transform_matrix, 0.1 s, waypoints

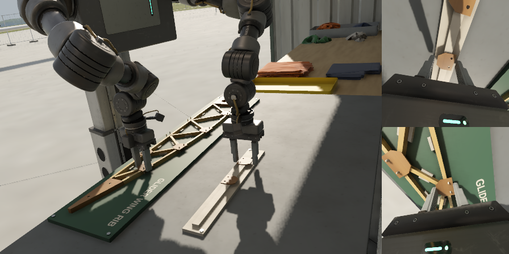R 271 -156 36, 0 0 -100, 100 7 0, 38. L 501 57 25, 0 0 -100, -96 -28 0, 51. Base. Camera 1078 -646 498, -70 61 -36, 69 71 -13
right matrix: -0.069 0.998 0.001 0.271 0.998 0.069 -0.001 -0.156 -0.001 0.001 -1.000 0.036; gripper: 0.038
left matrix: 0.281 -0.960 0.000 0.501 -0.960 -0.281 0.001 0.057 -0.001 0.000 -1.000 0.025; gripper: 0.051
base: 0.000 0.000 0.000

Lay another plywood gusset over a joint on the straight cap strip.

right matrix: -0.070 0.998 -0.006 0.271 0.998 0.069 -0.002 -0.157 -0.002 -0.006 -1.000 0.035; gripper: 0.028
left matrix: 0.276 -0.961 -0.006 0.501 -0.961 -0.276 -0.001 0.057 -0.001 0.006 -1.000 0.026
